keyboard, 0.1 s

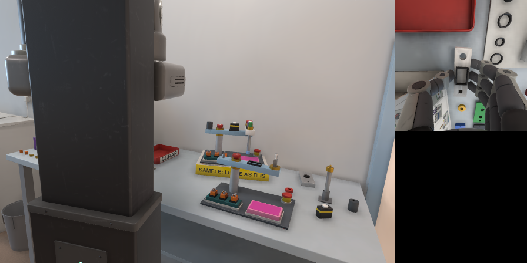R -348 323 1155, 0 100 -1, -51 -1 -86, 29, tips 0 -26 174, 30 26 178, 0 26 177, -30 26 178. Base. Camera 385, 1 21 98, 100 -4 0

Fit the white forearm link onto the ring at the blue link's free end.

> x15
